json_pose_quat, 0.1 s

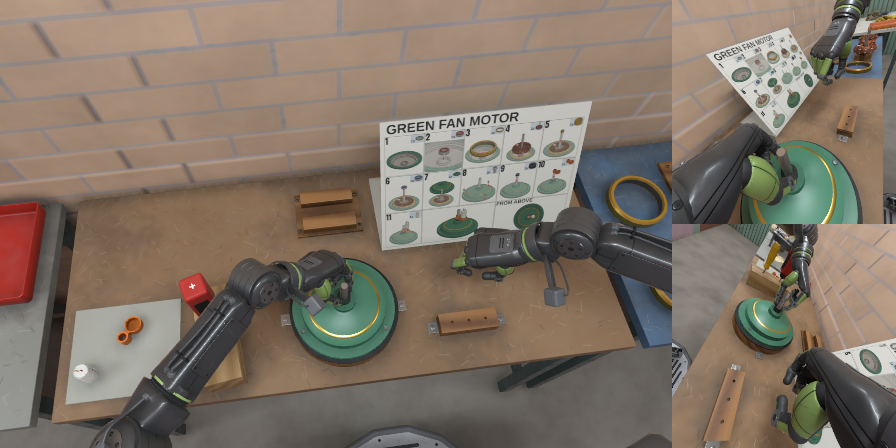R 448 -134 915, -1 0 -100, 35 94 0, 7, tips 18 31 106, 18 63 108, 7 43 74, -9 40 66, -21 39 60. L 452 119 897, -24 -34 -91, -76 65 -5, 5, tips 16 -32 123, 16 -60 124, 7 -44 66, -10 -42 58, -21 -41 53. Base. Camera 139 171 1799, 45 -6 -89, -13 -99 0
{"right": {"position": [0.448, -0.134, 0.915], "rotation": [0.004, -0.178, -0.984, 0.002], "gripper": 0.007, "thumb": [0.018, 0.031, 0.106], "index": [0.018, 0.063, 0.108], "middle": [0.007, 0.043, 0.074], "ring": [-0.009, 0.040, 0.066], "little": [-0.021, 0.039, 0.060]}, "left": {"position": [0.452, 0.119, 0.897], "rotation": [0.183, 0.402, -0.891, 0.109], "gripper": 0.005, "thumb": [0.016, -0.032, 0.123], "index": [0.016, -0.060, 0.124], "middle": [0.007, -0.044, 0.066], "ring": [-0.010, -0.042, 0.058], "little": [-0.021, -0.041, 0.053]}, "base": [0.000, 0.000, 0.000]}

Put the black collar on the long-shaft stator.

{"right": {"index": [0.018, 0.064, 0.108], "middle": [0.007, 0.043, 0.073], "ring": [-0.010, 0.040, 0.065], "little": [-0.022, 0.039, 0.059]}, "left": {"position": [0.450, 0.119, 0.889], "rotation": [0.183, 0.402, -0.891, 0.108], "gripper": 0.000, "thumb": [0.016, -0.040, 0.121], "index": [0.017, -0.054, 0.122], "middle": [0.007, -0.044, 0.067]}}
